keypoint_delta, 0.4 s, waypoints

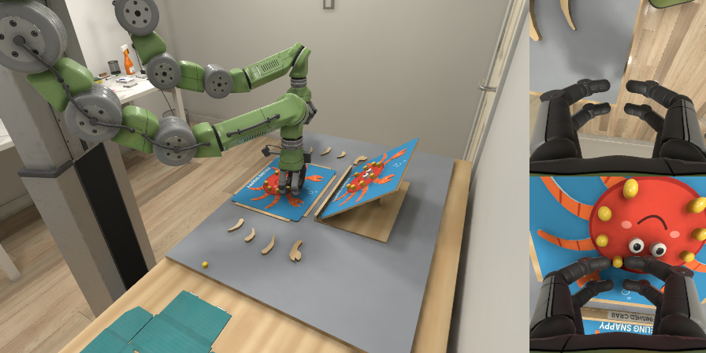R 52 556 809, 0 100 0, 33 0 95, 16, tips 18 -16 131, 18 16 131, -18 14 131, -18 -14 131. L 104 506 1197, 1 100 0, -93 1 37, 19, tips 18 17 131, 18 -17 131, -18 -17 130, -18 17 130. Base. Camera 580, -3 53 85, 100 6 0

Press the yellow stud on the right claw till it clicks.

R501489500502501504499501496t500500500i500500500m500501500r500499500 L500500499504500501496500504t500499500i500500500m500501500r500499500 B500499500
